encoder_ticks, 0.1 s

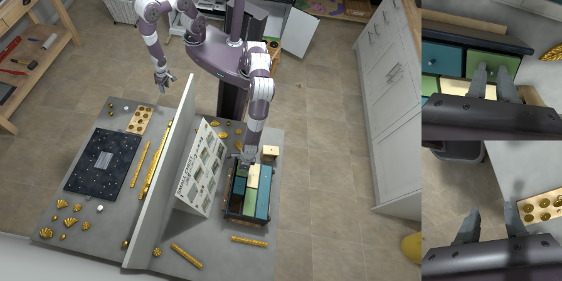R joints 11 27 47 113 -1 -8 64, 293 -234 150, 1 0 -100, 96 27 1, 43. L joints 35 66 1 97 -2 16 83, 398 428 117, -1 1 -100, -90 -44 0, 22. Torso joints 924. Base. Camera 900 573 1255, -40 -29 -87, -63 78 3
2178,2359,2587,3334,2032,1952,2781,43,2447,2797,2063,3150,2026,2230,2994,22,924,0,0,2048

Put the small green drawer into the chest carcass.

2178,2359,2587,3334,2033,1952,2781,43,2447,2798,2063,3149,2026,2231,2994,30,924,0,0,2048
